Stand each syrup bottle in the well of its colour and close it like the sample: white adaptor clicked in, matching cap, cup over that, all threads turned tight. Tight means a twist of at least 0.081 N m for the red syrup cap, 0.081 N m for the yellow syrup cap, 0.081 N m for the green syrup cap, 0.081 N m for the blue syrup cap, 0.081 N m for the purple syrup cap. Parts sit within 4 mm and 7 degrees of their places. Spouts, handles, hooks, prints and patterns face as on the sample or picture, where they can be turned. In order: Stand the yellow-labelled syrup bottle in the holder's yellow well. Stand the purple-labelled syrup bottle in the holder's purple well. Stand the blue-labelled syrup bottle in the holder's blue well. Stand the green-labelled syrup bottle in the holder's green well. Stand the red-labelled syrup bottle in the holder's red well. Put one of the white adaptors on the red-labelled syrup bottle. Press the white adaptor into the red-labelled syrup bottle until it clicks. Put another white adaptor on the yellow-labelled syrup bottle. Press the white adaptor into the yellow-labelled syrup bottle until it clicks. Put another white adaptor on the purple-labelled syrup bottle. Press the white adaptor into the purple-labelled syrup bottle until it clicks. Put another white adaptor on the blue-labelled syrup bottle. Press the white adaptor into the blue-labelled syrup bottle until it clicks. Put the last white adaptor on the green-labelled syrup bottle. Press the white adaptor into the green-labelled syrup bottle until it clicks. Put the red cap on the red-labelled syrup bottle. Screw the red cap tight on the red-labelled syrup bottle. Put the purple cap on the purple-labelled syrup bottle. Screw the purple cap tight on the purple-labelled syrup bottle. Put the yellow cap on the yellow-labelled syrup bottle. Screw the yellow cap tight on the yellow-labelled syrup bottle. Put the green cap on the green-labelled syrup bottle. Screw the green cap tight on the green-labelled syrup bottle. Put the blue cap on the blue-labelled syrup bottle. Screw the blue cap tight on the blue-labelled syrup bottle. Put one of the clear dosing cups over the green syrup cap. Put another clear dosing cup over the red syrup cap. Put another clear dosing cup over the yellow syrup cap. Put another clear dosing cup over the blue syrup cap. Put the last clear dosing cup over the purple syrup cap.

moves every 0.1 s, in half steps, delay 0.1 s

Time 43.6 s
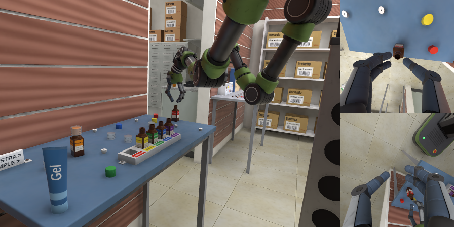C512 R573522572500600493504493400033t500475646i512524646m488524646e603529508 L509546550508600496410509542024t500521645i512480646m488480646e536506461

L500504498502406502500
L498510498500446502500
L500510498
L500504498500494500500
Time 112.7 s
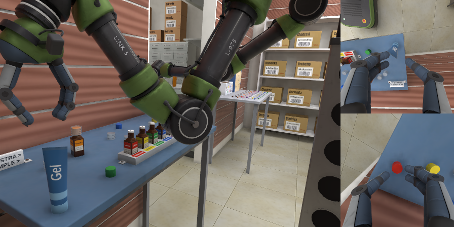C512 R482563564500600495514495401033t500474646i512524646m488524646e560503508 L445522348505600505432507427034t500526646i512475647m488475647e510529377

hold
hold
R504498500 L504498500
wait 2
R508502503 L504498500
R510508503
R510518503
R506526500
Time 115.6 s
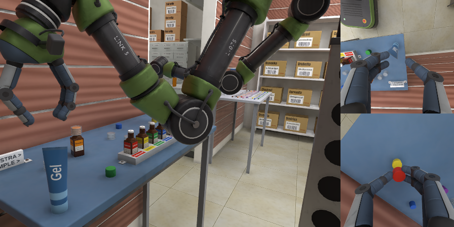C512 R480558536502600496547495412017t500484644i512517646m488519646e567516494 L446522348505600505432507427034t500526646i512475647m488475647e510529377

R492480367498462500500
R492478367500462500500
R492478367500462500500t500514494i500490496m500487495
R492478367498462498500t500513495i500490497m500488496
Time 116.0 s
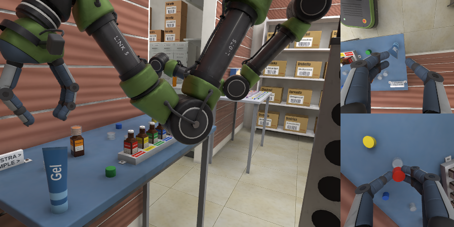C512 R478554513503600496566495425017t500483644i512517646m488518646e570520485 L446522348505600505432507427034t500526646i512475647m488475647e510529377

R490478369498462500500
R490478369498462500500t500512496i500491497
R492480367498462500500
R492478367500464500500
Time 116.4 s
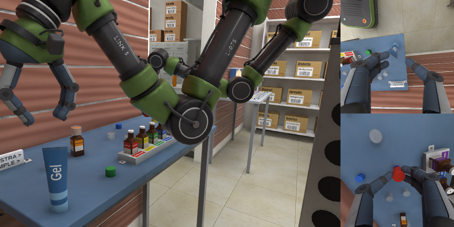C512 R476551490504600497581495442017t500483645i512517646m488518646e570522477 L446522348505600505432507427034t500526646i512475647m488475647e510529377

R492478367500464500500t500512496m500489496
R492478367500462500500t500511496i500492497
R492478369498462500500m500490496
R492478369498462500500t500510496
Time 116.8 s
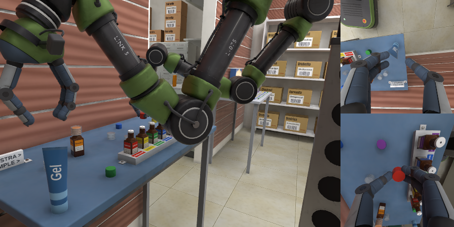C512 R475547467505600499592495461017t500483645i512517646m488518646e569521469 L446522348505600505432507427034t500526646i512475647m488475647e510529377

R492478369498462500500
R492478367500462500500
R492480369500462502500
R491482375498462502500t500512495i500491497m500489496
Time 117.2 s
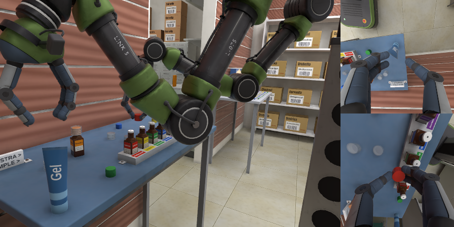C512 R473544444506600500598494483017t500483645i512517646m488518646e566518460 L446522348505600505432507427034t500526646i512475647m488475647e510529377

R494488389498462500500t500513495m500488496
R495496407498464500500
R497506434500472500500i500490497
R499512460500482500500
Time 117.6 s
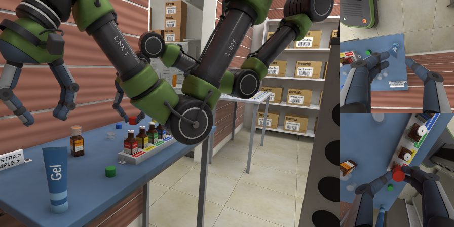C512 R471543426506600501600494505017t500483645i512517646m488518646e564514452 L446522348505600505432507427034t500526646i512475647m488475647e510529377

R502510480
hold
hold
R504498500498500502500
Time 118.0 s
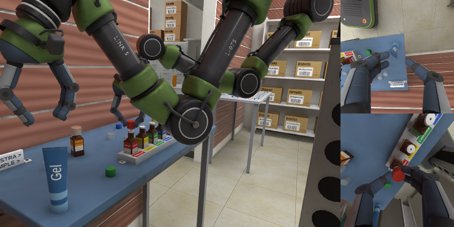C512 R471544422506600501599494511017t500483645i512517646m488518646e563513451 L446522348505600505432507427034t500526646i512475647m488475647e510529377

hold
Rt500512496i500491497m500489496
R502500500500500500500
R500504500
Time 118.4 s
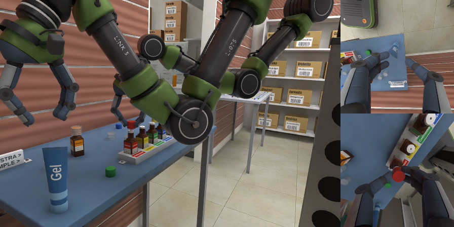C512 R471544422505600500599495511017t500483645i512517646m488518646e564513451 L446522348505600505432507427034t500526646i512475647m488475647e510529377

R498510500
R500516500
R502520500t500511496i500492497
R504522500t500510496m500490496
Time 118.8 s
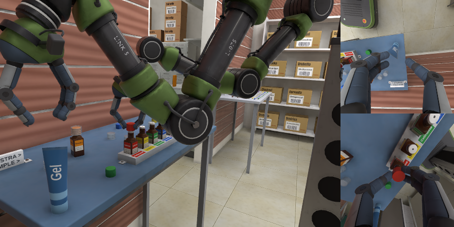C512 R470546422506600500599494511017t500483645i512517646m488518646e563513451 L446522348505600505432507427034t500526646i512475647m488475647e510529377

R502520500500506500500t500508498i500494498m500492498
R502514502500542500500t500503499i500498499m500497499
R504506502500580500500t500501500i500499500m500499500
R504500502500610500500i500499500m500499500
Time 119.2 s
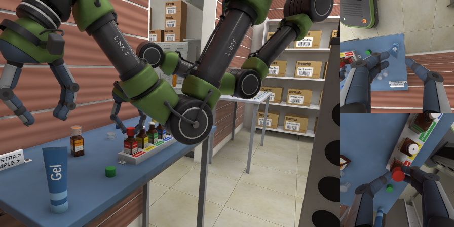C512 R470550422506600500600494498019t500482645i512517646m488518646e564514451 L446522348505600505432507427034t500526646i512475647m488475647e510529377

R504500502502622500500i500499500
R504500502502626500500
R504500502502626502500
R504500502502624502500
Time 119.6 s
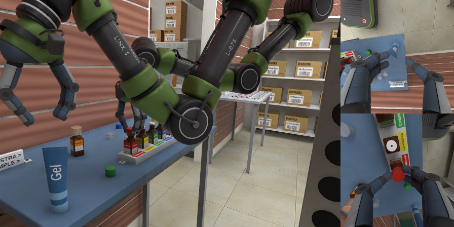C512 R471550422505600496580493441020t500482645i512518646m488519646e561509446 L446522348505600505432507427034t500526646i512475647m488475647e510529377

R504500502502624502500t500503499i500498499m500498499
R504500500500624500500m500497499
R504500500500618500500i500497499
R504498502500584500500t500504499
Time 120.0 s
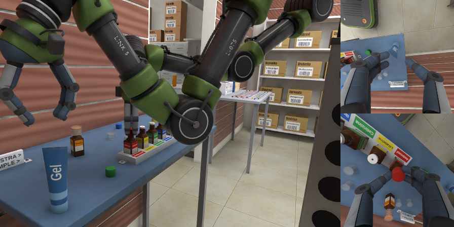C512 R471550422500600494510494401019t500482645i512518646m488519646e553499442 L446522348505600505432507427034t500526646i512475647m488475647e510529377

R504498502502544500500m500497499
Rm500496499
Rt500504499i500496500
hold
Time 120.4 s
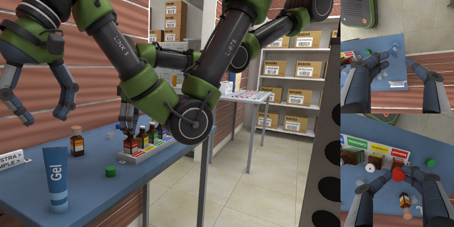C512 R471550422499600495482495402019t500482645i512518646m488519646e549492441 L446522348505600505432507427034t500526646i512475647m488475647e510529377

Rt500499499i500501500m500501499
Rt500498499i500503499m500502499
R502498500498492500500t500498499i500504499m500503499
R500498500498458500500t500498499m500503499
R500498500498420500500t500498500i500503500m500503500
R502498498500392500500m500501501
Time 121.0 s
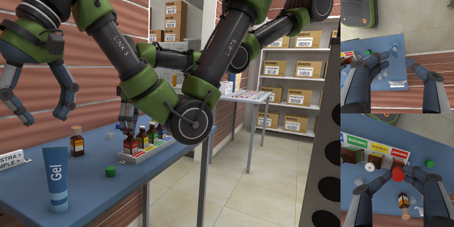C512 R471550422499600494489494401024t500480644i512520646m488521645e549493441 L445522348505600505432507427034t500526646i512475647m488475647e510529377

R502496500502380502500t500498501
R502496500502376502500t500497501i500501501m500500501
R502496500502376502500i500501501
R502498500500376502500
